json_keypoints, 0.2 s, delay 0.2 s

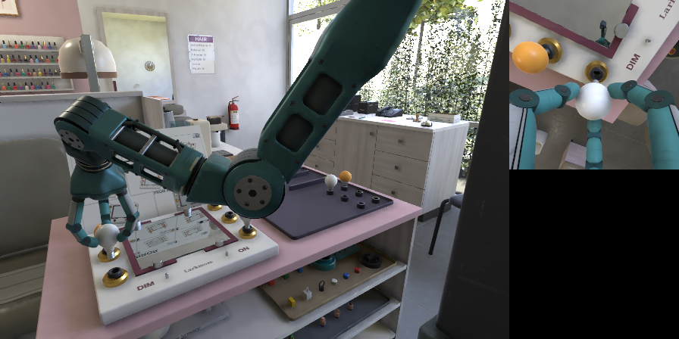R 407 359 139, 6 3 -100, -100 6 -6, 38, tips 0 -28 152, 23 13 151, -23 13 152. Base. Camera -177 359 427, 82 -48 -30, -51 -86 -2
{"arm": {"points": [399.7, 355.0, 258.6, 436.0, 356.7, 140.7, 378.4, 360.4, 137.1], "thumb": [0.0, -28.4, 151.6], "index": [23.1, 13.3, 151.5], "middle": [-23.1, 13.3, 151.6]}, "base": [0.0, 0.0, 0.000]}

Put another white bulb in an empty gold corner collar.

{"arm": {"points": [400.4, 354.3, 240.8, 429.4, 356.7, 122.4, 386.5, 359.4, 119.8], "thumb": [0.0, -17.7, 148.1], "index": [8.1, 4.9, 145.1], "middle": [-7.9, 4.8, 145.2]}}
